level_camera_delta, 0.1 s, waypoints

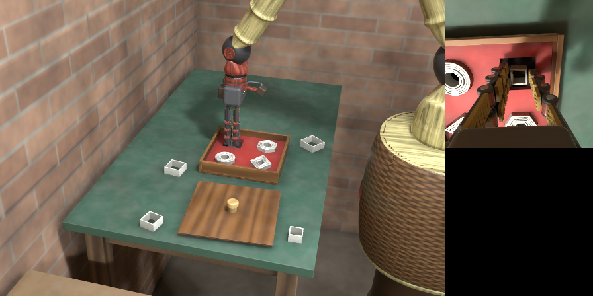R 52 758 1401, 0 100 0, 25 0 97, 31. Base. Camera 1601, 1 50 87, 100 -2 0

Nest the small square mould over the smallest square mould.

R499496500500500499500 B500500500
